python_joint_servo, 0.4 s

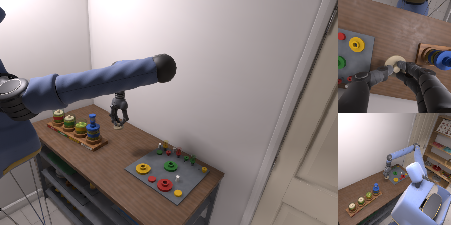R joints 115 50 -119 126 -73 8 73, 615 -275 257, 0 2 -100, 1 100 2, 7, tips 0 -15 176, 15 15 179, -15 14 177. Torso joints 800. Base. Camera -346 -1066 951, 82 38 -44, 46 -88 10
arm.servo_j([2.010, 0.880, -2.074, 2.197, -1.266, 0.135, 1.275])
arm.gripper.move(0.007)
arm.move_thumb(0.000, -0.015, 0.176)
arm.move_index(0.015, 0.015, 0.179)
arm.move_middle(-0.015, 0.014, 0.177)
torso.move(0.800)
base.move(0.000, 0.000, 0.000)

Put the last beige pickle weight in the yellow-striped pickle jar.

arm.servo_j([2.001, 0.704, -1.991, 2.195, -1.247, 0.187, 1.461])
arm.gripper.move(0.000)
arm.move_thumb(0.000, -0.006, 0.172)
arm.move_index(0.015, 0.006, 0.176)
arm.move_middle(-0.015, 0.009, 0.176)
